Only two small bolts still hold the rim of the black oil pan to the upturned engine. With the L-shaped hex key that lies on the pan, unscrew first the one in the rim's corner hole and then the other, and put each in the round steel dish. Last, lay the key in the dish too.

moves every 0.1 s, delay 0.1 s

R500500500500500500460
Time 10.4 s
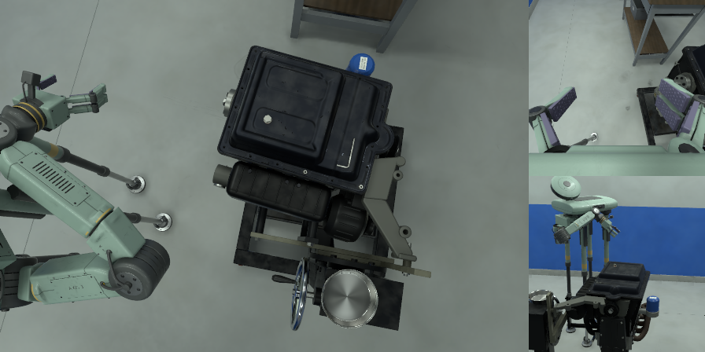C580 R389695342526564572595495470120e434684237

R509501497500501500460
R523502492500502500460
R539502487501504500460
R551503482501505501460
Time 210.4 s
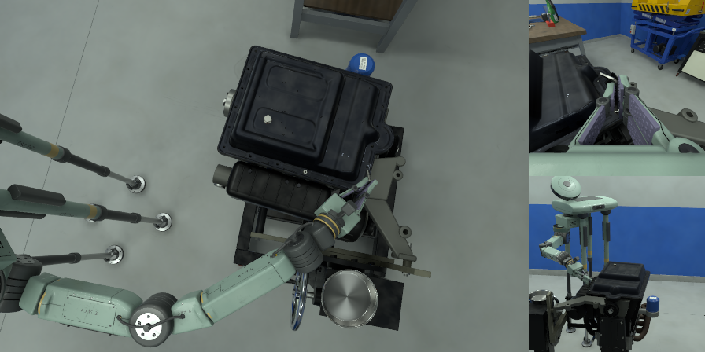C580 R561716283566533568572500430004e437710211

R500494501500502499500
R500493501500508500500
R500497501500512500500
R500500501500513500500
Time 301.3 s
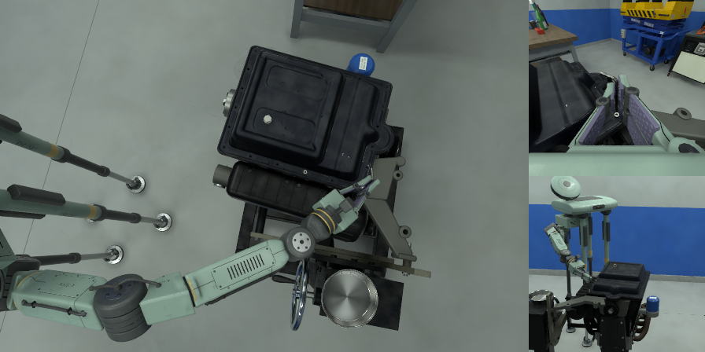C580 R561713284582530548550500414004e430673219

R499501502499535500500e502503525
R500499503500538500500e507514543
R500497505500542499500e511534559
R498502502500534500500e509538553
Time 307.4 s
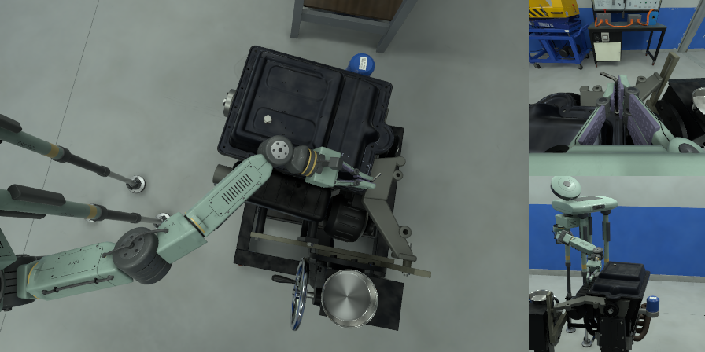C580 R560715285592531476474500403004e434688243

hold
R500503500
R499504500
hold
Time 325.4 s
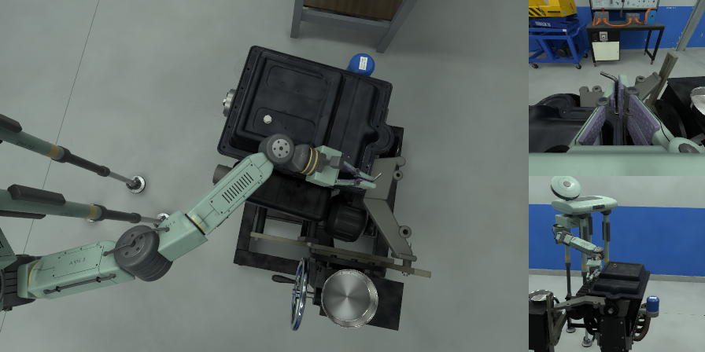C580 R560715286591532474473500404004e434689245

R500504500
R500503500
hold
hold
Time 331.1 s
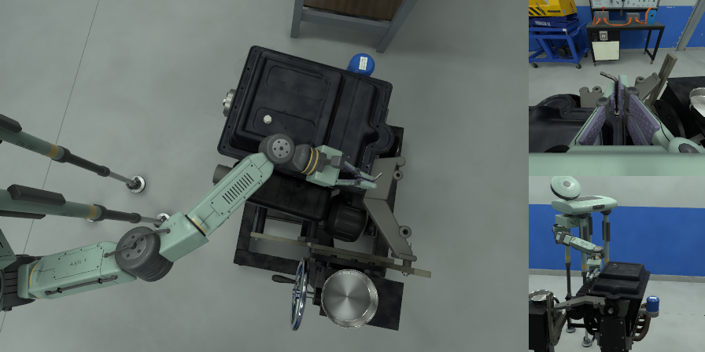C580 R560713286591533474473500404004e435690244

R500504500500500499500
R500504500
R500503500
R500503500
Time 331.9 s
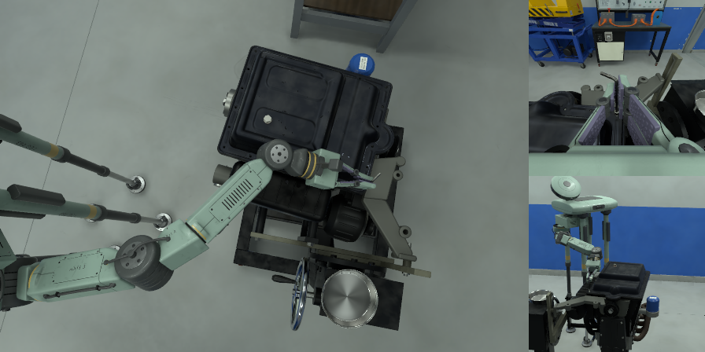C580 R560715285594532485484500401004e435687236

R501502498500472500500
R501503498499468501500
R500503499499472500500
R500502499500480500500
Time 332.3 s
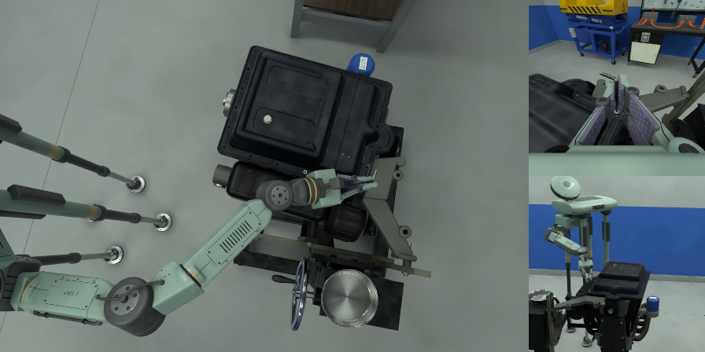C580 R560715285592532524526500403004e433683215

R500502500500487500500e499502487
R500503500499489501500e499502492
R500503500499489501500
R500503500500489501500e498497498
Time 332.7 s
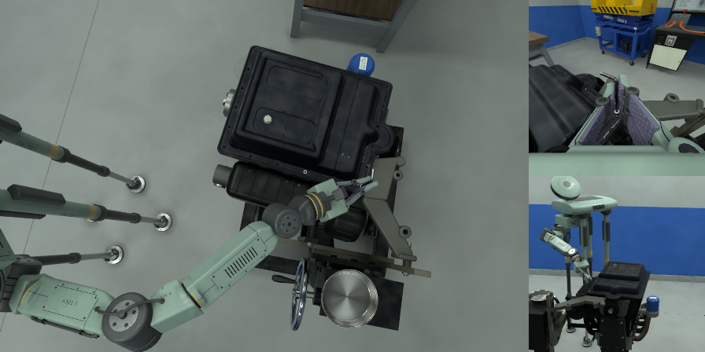C580 R561715284586532541543500410004e432683211

R500503499499491500500
R500502499499492500500e503515491
R500502501500491501500e506526490
R500502502500491501500
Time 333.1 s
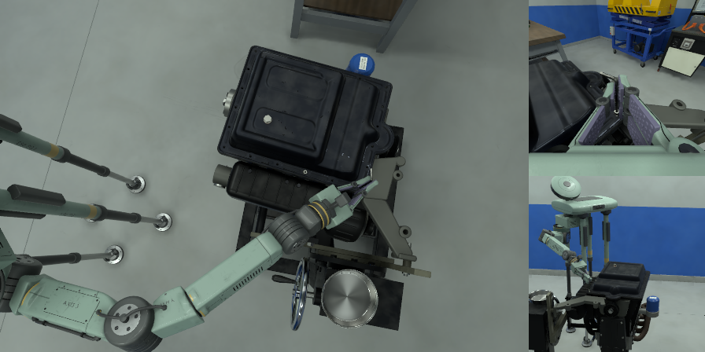C580 R561715284580532551554500416004e433689208

R500501500500491500500
R500500500500491500500
R501499499501491500500
R501499499501489499500
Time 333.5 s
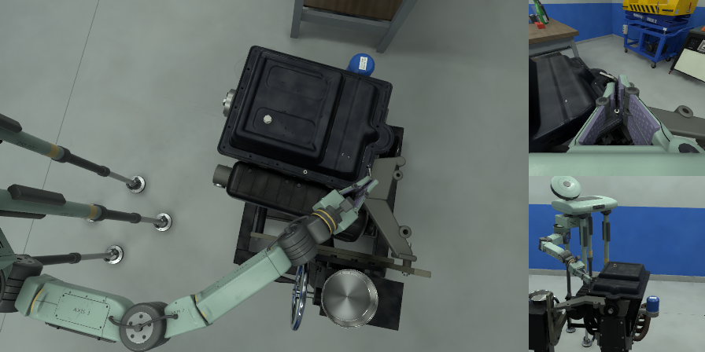C580 R561715284572533561565500424004e435701207

R501499499501487499500
R500497499
R500494500
R500493500500507499500
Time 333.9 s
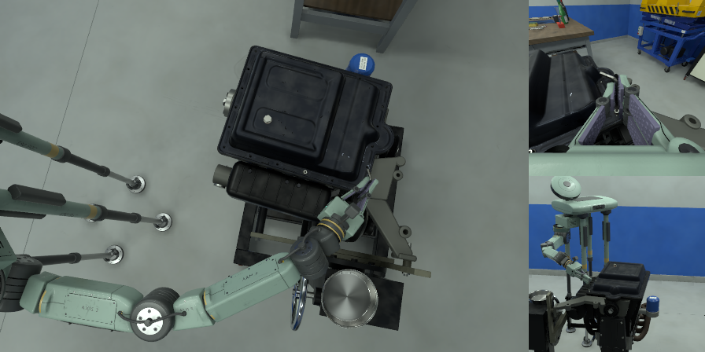C580 R561714284565532569573500432004e437707211

R500497501500512500500
R499499502500515500500
R499499502499515500500e493456499
R499500502499514500500
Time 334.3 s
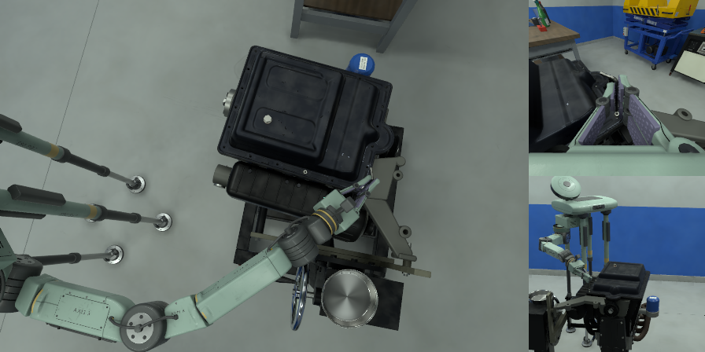C580 R561713284577532555558499419004e434694207

R499501501500512501500e490450521
R499501498501510502500e491462521
R499501498501509502500
R500500499500509501500e498492507
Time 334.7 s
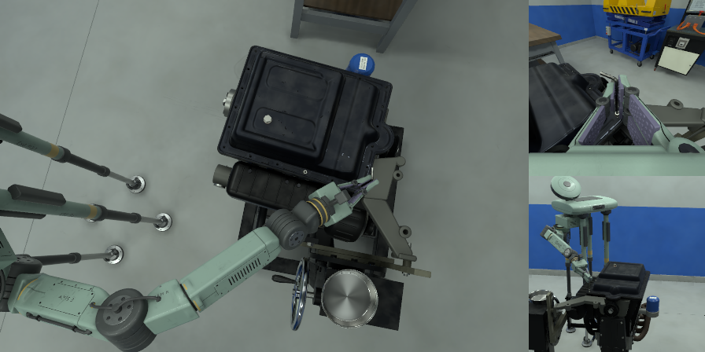C580 R560713284584532543545500411004e431678214

R501499501500510500500
R501499501501510499500
R500500500501510499500
R500500499500509500500
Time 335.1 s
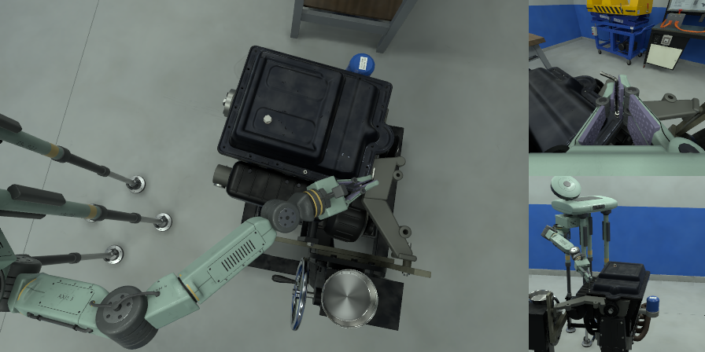C580 R560713284590532530532500405004e432680215

R500500501500509500500
R500500501500509500500
R500500501500509500500
R500500501500509500500
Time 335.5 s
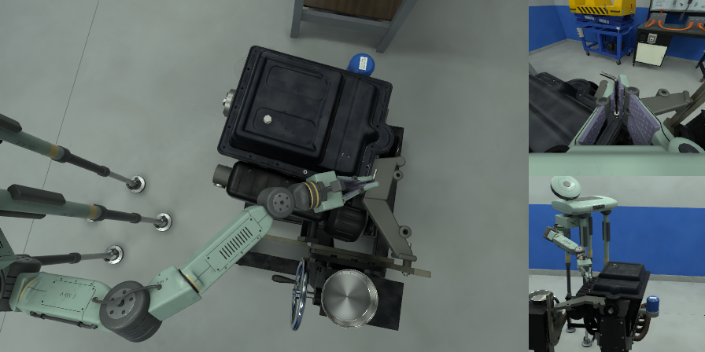C580 R560713285593532519520500402004e433681218

R500500501500512500500
R500500502500525500500e505513539
R500500502500535500500
R498502504499528500500
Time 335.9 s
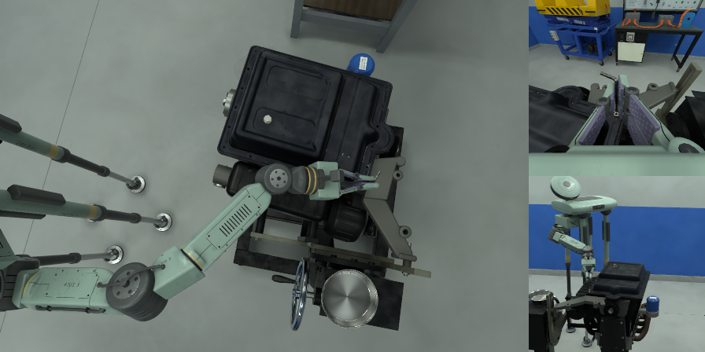C580 R561713285594532488487501401004e435686234

R498501502499516500500
hold
R500500500
hold
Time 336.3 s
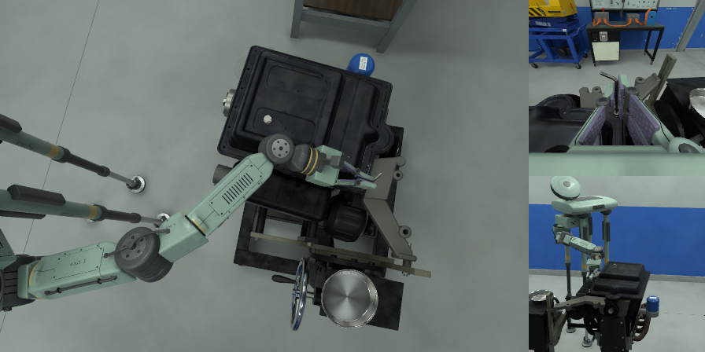C580 R560713286591532474473500404004e434689244

hold
R500502500
R500504500
R500504500
R500504500
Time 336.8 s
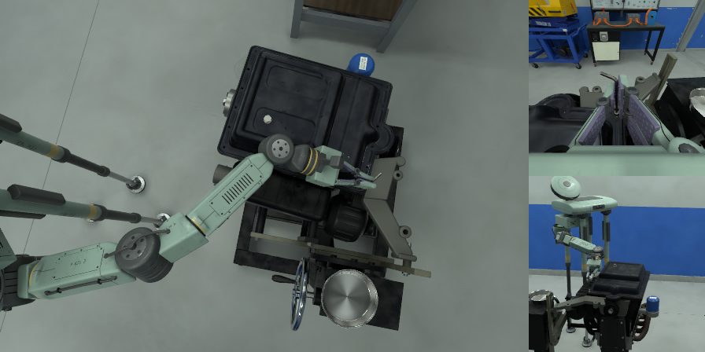C580 R560714285591532474473500404004e435690244

R500504500
R500504500
hold
hold
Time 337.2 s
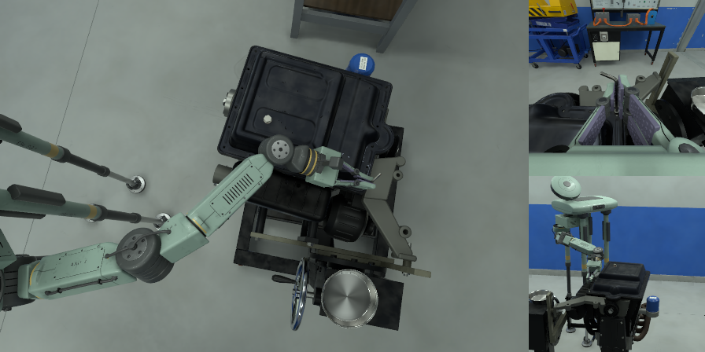C580 R560715286591532475473500404004e435690243

R500500500500496500500
R500499499500490500500
R501499498500481500500
R501499498500474500500
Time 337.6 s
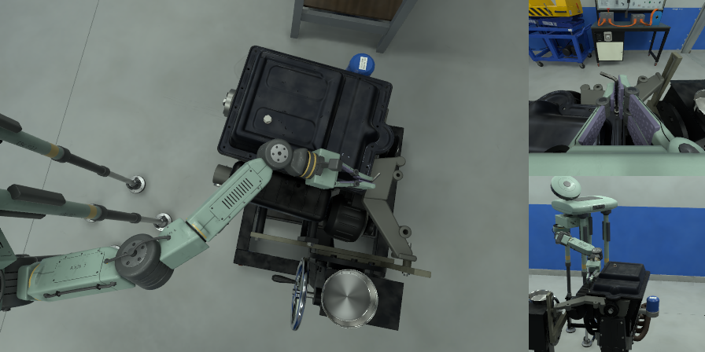C580 R560716285594532484483500401004e435687233

R501499498500470500500
R501499498500469500500
R500499499499477500500
R500499500499487499500
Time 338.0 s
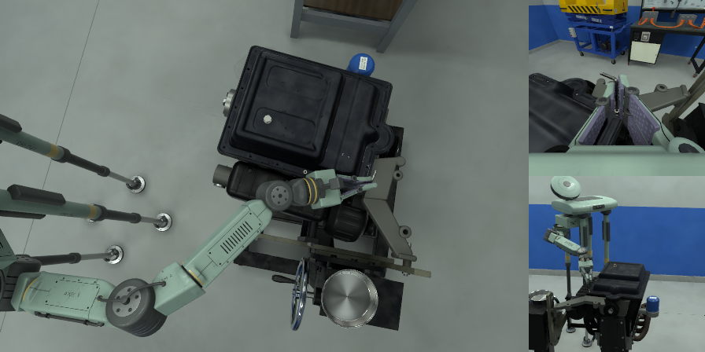C580 R560716284591532525526501403004e433684214

R500499501499492500500
R500499500500492500500
R500499499500492500500
R499501501500491501500e498496499
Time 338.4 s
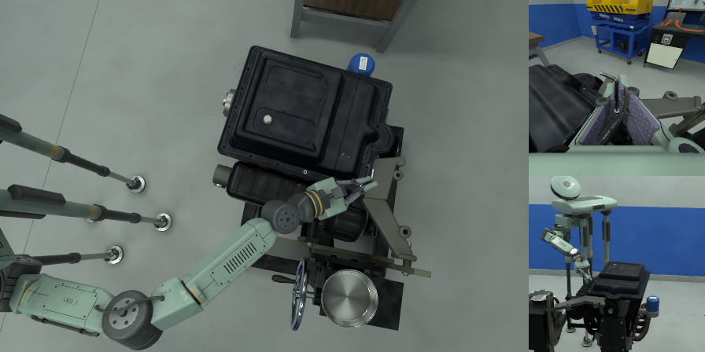C580 R560716284587532537539500408004e432683212

R499502502500491501500e496488506
R500501501500493500500
R501501501500493500500e504515492
R501499500500492500500
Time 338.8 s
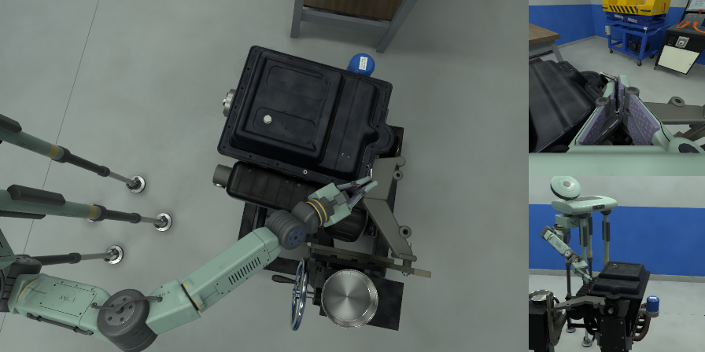C580 R560715284582533546549500413004e432683211

R501499500501491500500
R501499500501491499500
R500498500501491499500
R500498499501491499500
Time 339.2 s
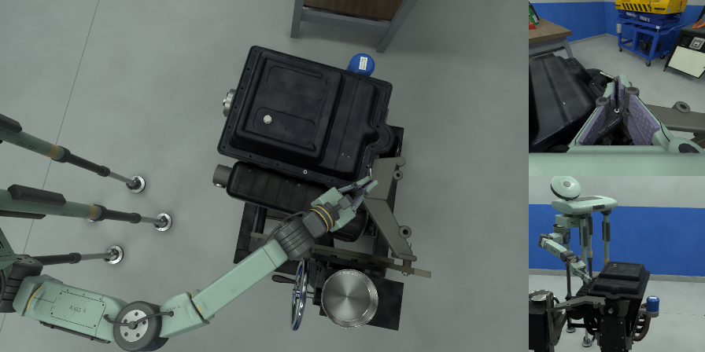C580 R561715284576533556560500420004e435698206

R501499499501489499500
R501501499501487500500
R501500499500490500500
R500496500
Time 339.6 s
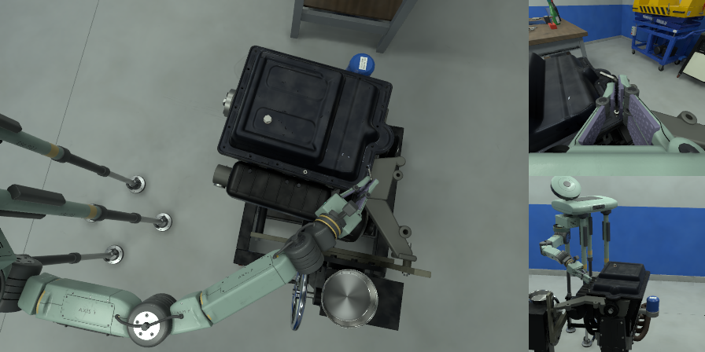C580 R561715283566532568572501431004e437707211

R500495501499504500500
R500496501500511500500
R499498501500515500500
R499499501500515500500
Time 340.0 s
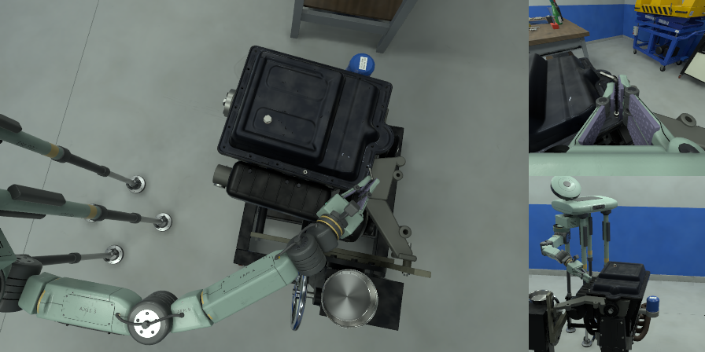C580 R561713284571532562566500425004e435701207

R499500501500514500500
R499501501500512500500e492454514
R499500500500511501500e491459519
R499501500500510501500
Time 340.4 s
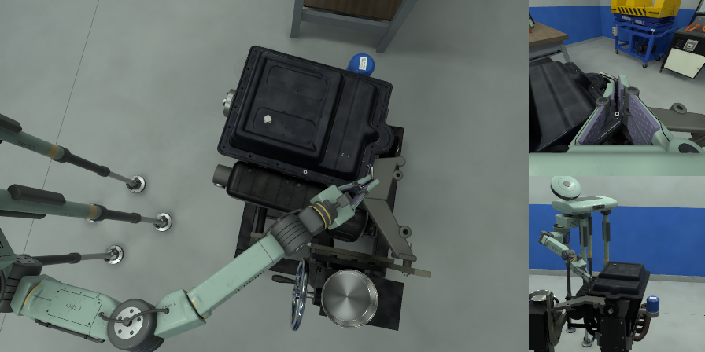C580 R561713285582532548551499414004e432682211

R500500499500510501500e495480515
R500501500501509501500
R500499500501509500500
R501500499500510500500
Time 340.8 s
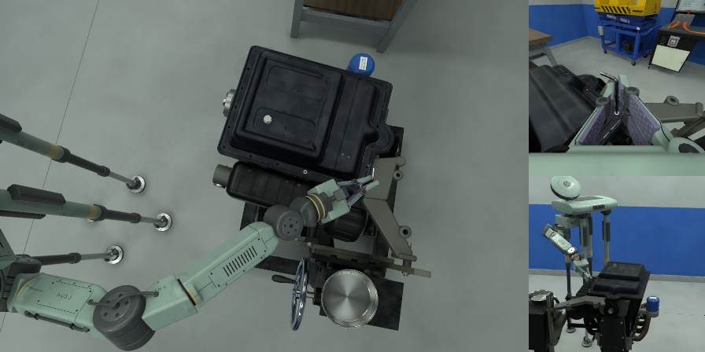C580 R560713285587532536539500408004e431679215

R501499500500510500500
R499500502500509500500
R499500501500509500500
R500500501500509500500
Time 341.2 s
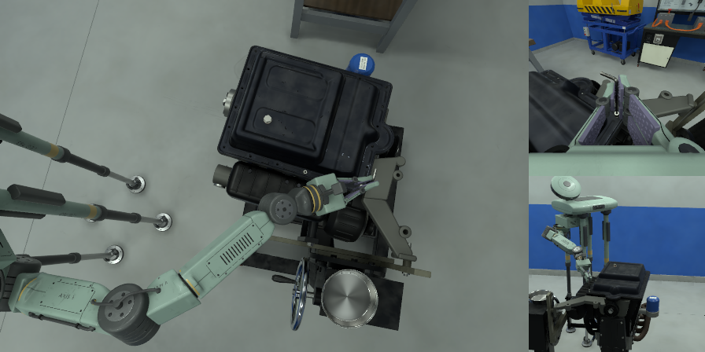C580 R560713284592532524525500403004e432680217

R500499501500509500500
R500500500500510500500
R500500501500521500500
R501500502500534500500
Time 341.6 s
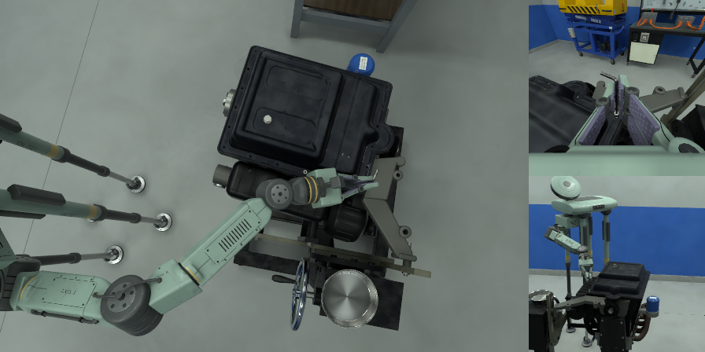C580 R560713284594532509510500400004e434682225

R499500505500531500500
R497501503499520499500
R499501499500509499500
hold
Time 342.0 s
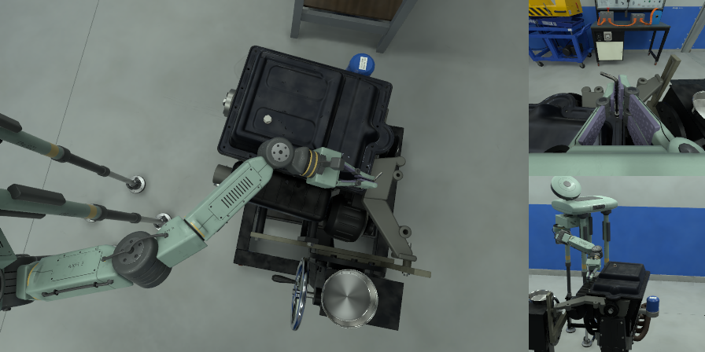C580 R560713285591532475473500404004e434688244

hold
hold
hold
hold
hold
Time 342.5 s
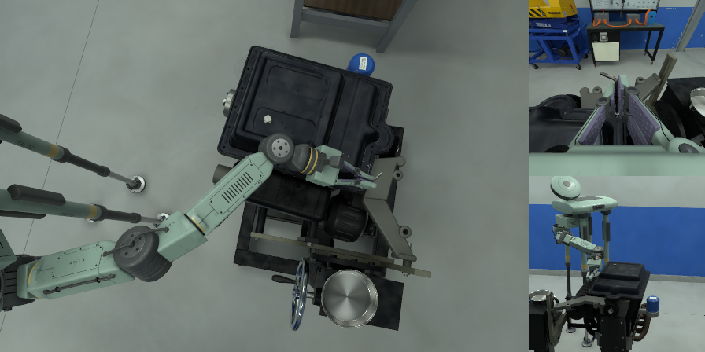C580 R560713286591532474473500404004e434689245

R500499499
hold
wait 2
R500500499500489500500
R501500498499477500500
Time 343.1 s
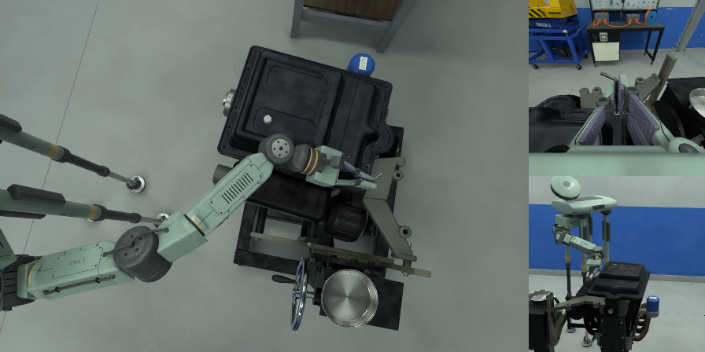C580 R560713286592532476474500403004e434687240

R501501495500465501500e499485427
R500501498500458502500e496494428
R499499498501465500500
R499497499501478499500
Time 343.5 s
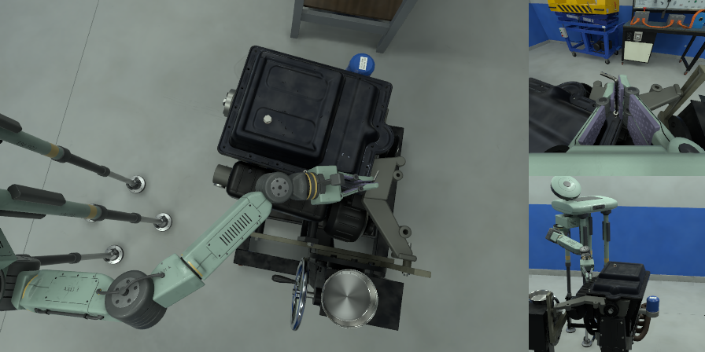C580 R561713284592533522524500403004e433683214

R499499501500487500500
R500500500500489500500
R501500498500490500500e499499496
R501500499500490500500
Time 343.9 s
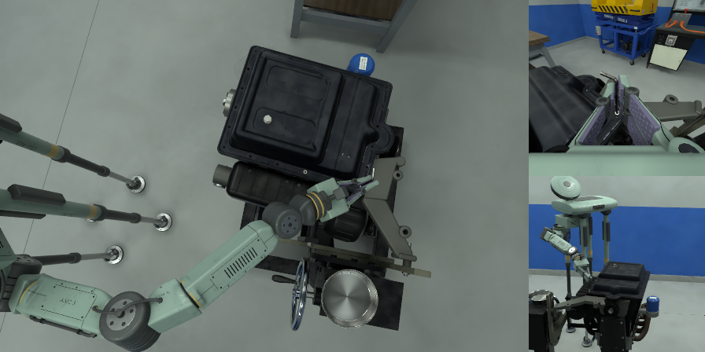C580 R560713284585532541543500410004e432682211

R500501500500491500500
R500500499500491500500
Re503519491
R500500499500498499500
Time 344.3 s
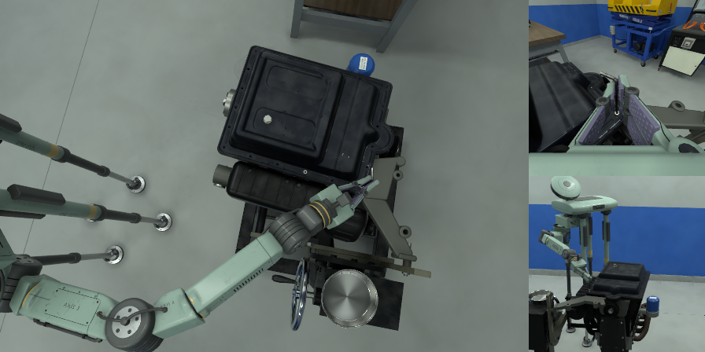C580 R561713284580533551554501416004e434690207

hold
R500500500
hold
hold
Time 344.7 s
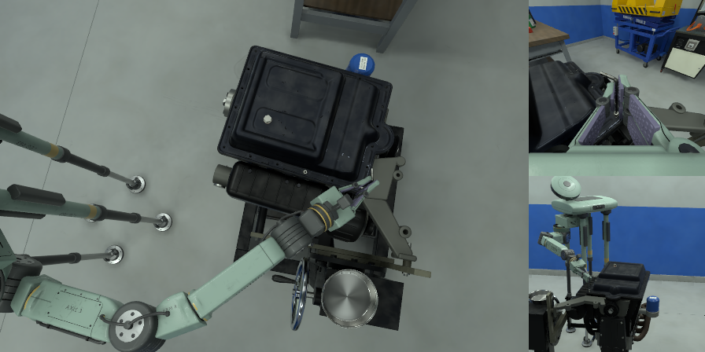C580 R561713284580532551554500416004e433690207

R500500502
R500501502
hold
hold
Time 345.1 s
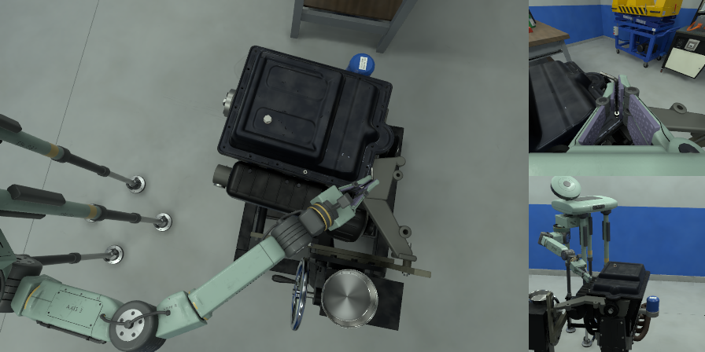C580 R561713284580532551554500416004e434690208

hold
R499501500
R499503500500501500500
R500504499
R500504500
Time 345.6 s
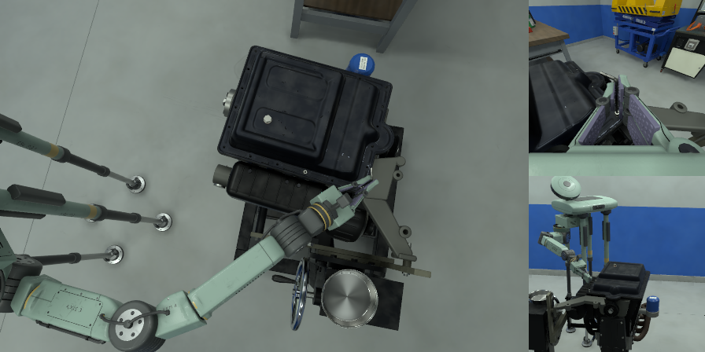C580 R560714284580532551554500416004e433688208

R500504500
R500504501
hold
hold
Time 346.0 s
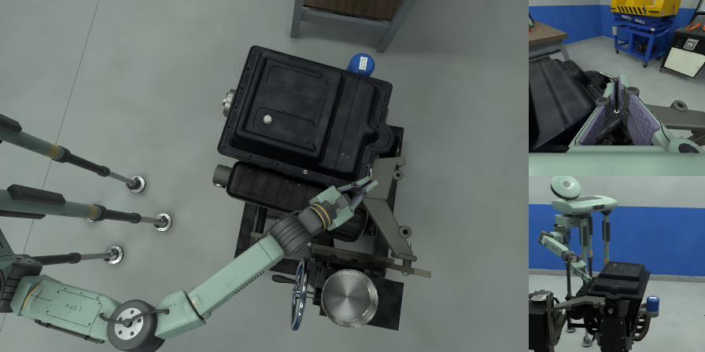C580 R561715284580532551554499416004e433689208

hold
R500500501501496501500
R500499501500491501500
R501498500501487500500
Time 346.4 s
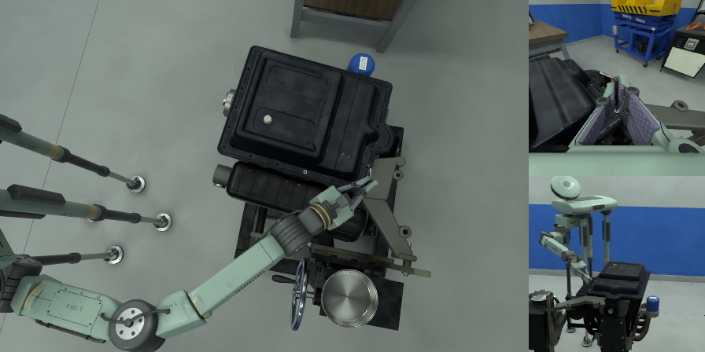C580 R561715284578533553557500418004e435696207

R501498499501485499500
R500498499502486499500
R500498499502490499500
R500495500
